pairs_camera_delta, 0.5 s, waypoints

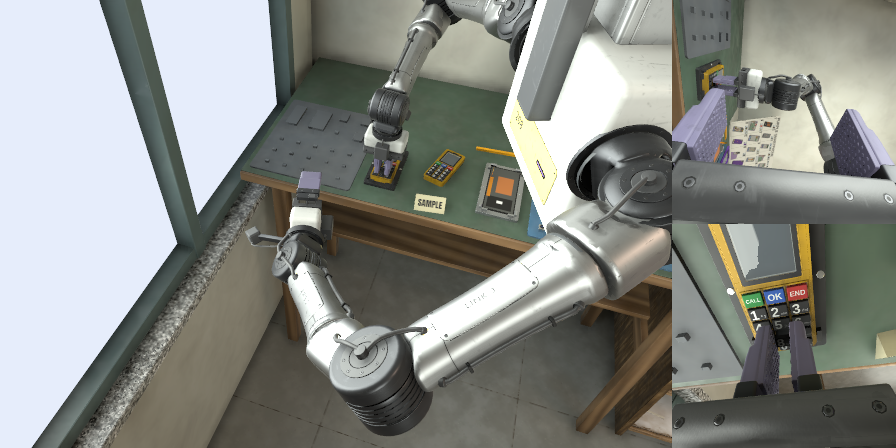R 117 -143 1324, -1 67 74, 94 25 -21, 14. L -48 -52 1047, 9 -74 67, 1 -67 -74, 94. Base. Camera 1787, 1 -67 -74

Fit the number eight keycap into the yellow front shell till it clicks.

R: position x=+0 y=+4 z=+5 rotation rx=+0.0 ry=-0.3 rz=-0.3 grip=-4 | L: position x=+0 y=+0 z=+0 | base forward=+0 left=+0 turn_left=+0.0
